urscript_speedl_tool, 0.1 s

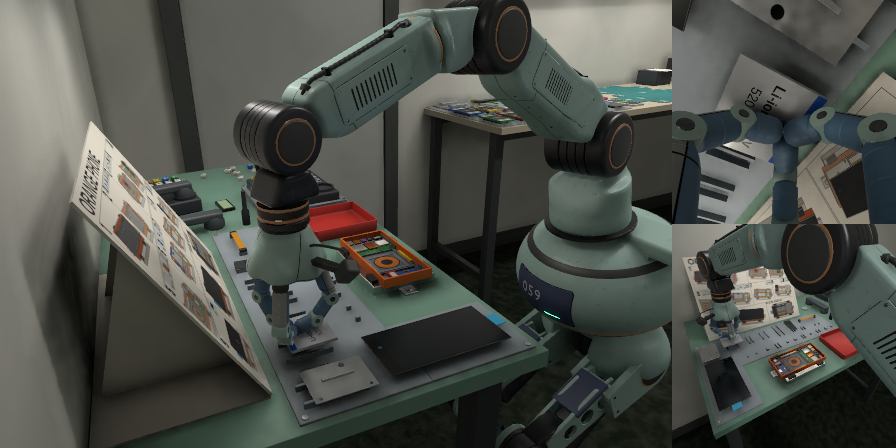R -70 366 529, -1 100 0, -92 -1 -39, 1, tips 0 -10 132, 7 5 132, -6 5 132. Base. Camera 394, -2 38 92, 100 4 0

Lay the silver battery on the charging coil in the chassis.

speedl(in_tool([-0.078, -0.116, -0.104, 0.00, 0.00, 0.00]), a=5)
rq_move(255)
set_thumb([0.000, 0.000, 0.000])
set_index([0.000, 0.000, 0.000])
set_middle([0.000, 0.000, 0.000])
set_base([0.000, 0.000, 0.00])
